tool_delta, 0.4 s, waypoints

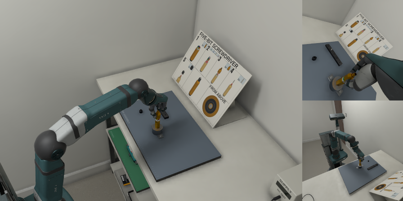R 39 936 957, 0 100 0, 77 0 64, 9, tips 15 31 124, 16 65 125, 6 44 65. Camera 1068, 1 67 74, 100 -1 0

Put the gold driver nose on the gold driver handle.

R500500509500500500491t501506499i500493498m500500500
